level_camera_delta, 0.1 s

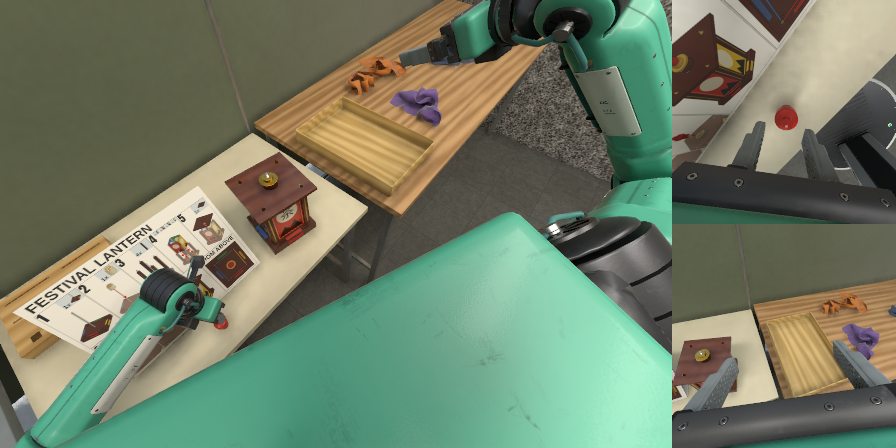R 160 207 484, -40 53 75, 79 -22 57, 110. L -318 712 172, -1 100 2, 98 1 -20, 43. Base. Camera 800, 0 84 54, 100 0 0

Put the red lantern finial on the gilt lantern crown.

R500500500 L499503497499500500500 B500500500
